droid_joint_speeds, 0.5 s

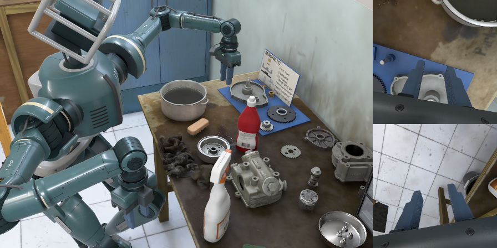R joints 111 69 -93 114 -77 102 -119, 388 -315 178, 1 0 -100, 25 97 0, 40. L joints 34 95 -28 101 104 -91 60, 358 480 117, 3 -16 -99, -77 63 -12, 32. Torso joints 252. Base. Camera 762 -902 1001, -30 73 -61, 92 38 0

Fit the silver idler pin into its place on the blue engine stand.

[0.00, 0.00, 0.01, 0.00, 0.00, 0.00, 0.00, 0.64, 0.74, -0.31, -0.75, -0.16, -0.12, -0.02, 0.09, 0.71, -0.001, 0.000, 0.000, 0.000]
